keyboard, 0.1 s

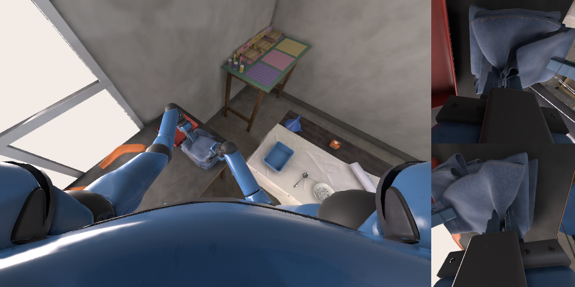R -19 800 358, -36 88 30, 69 47 -55, 13. L -147 797 458, 40 86 -32, 67 -51 -54, 17. Base. Head 0 62. Camera 880, 0 88 47, 100 0 0

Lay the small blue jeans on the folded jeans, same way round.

R> f4 x5 L> f3 x9
